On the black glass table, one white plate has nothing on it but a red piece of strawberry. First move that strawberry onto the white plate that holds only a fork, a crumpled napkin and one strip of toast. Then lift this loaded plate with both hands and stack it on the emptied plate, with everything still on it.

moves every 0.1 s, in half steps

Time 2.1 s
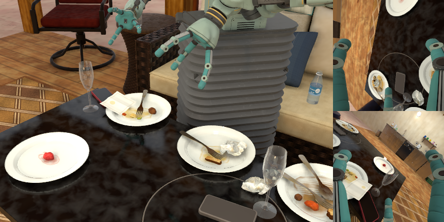C531 R452608601484507402402491516142t500418647i571541647m429541647e492585719 L508594467441573466489534593142t500582647i571459647m429459647e610542468

R502502502 L502502502t500499500i499501500m501501500
L490510502500502500500t500491500i492505500m508505500
L472522504500504498500t500488500i490506500m510506500
L444540507501506496500t500489500i490506500m510505500
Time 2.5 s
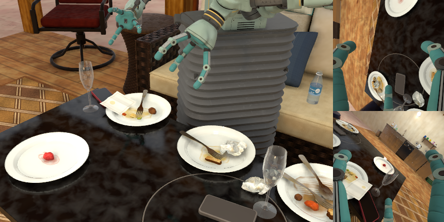C531 R453608601484507402402491516142t500418647i571541647m429541647e492585719 L506596467441573467490534593128t500572647i562464647m438464647e609543467

L418556508501508496500t500492500i491505500m510505500
L397570509503510493500t500494500i490505500m510506500
L388576511503512493500t500495500i492505500m508505500
L384580512503512493500t500495500i497502500m503502500
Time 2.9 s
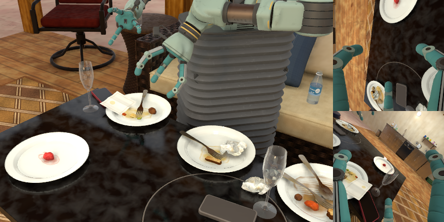C531 R452608601484507402402491516142t500418647i571541647m429541647e492585719 L489607468442576471497533594106t500564647i552470647m448470647e591557459

L384582512503514493500t500493500i497502500m502501500
R502500502 L382582512503514493500t500496501i489506500m511506500e371650501
L382582512503514493500t500501500i498501500m501501500e373634517
L380580515503512493500t500499500i497502500m503502500e375610526
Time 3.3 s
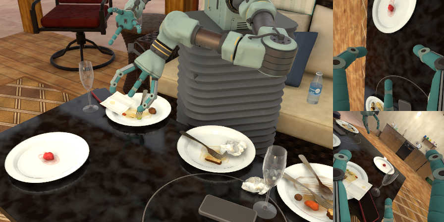C531 R452608601484507402402491516142t500418647i571541647m429541647e492585719 L472618470443579477505531595094t500560648i546474647m454473647e571582457

L380580515502512491500t500498499i504497500m496498500
L380580515502514491500
L380580513503514493500
L380582513501514494500
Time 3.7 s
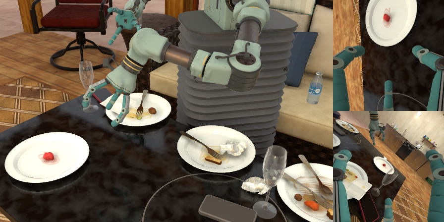C531 R452608601483507402402491516142t500418647i571541647m429541647e492585719 L450633472446582483514529595099t500558647i549471647m450471647e552595463

L380582513501512494500
L380580513501514494500
L380580513503514493500e383524570
L384578512503512493500e382514576
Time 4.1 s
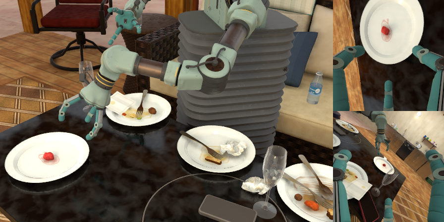C531 R452608601484507402402491516142t500418647i571541647m429541647e492585719 L430647474449585488523527594099t500558647i550471647m450471647e533603473

L389576509503512493500
L407568507501510496500
L431560505
L460544503500504500500
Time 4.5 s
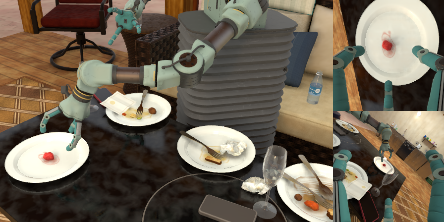C531 R452608601484507402402491516142t500418647i571541647m429541647e492585720 L416658476451587492529525593099t500558647i550471647m450471647e516604485

hold
L496510499
hold
hold
hold
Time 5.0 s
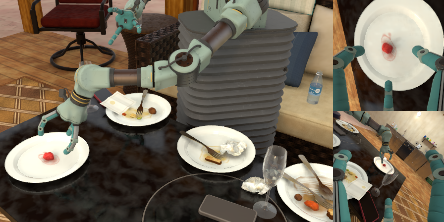C531 R452608601484507402402491516142t500418647i571541647m429541647e492585720 L414660476451587492529525592099t500558647i550471647m450471647e514604488

hold
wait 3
L504522499
L504542499
L504562499
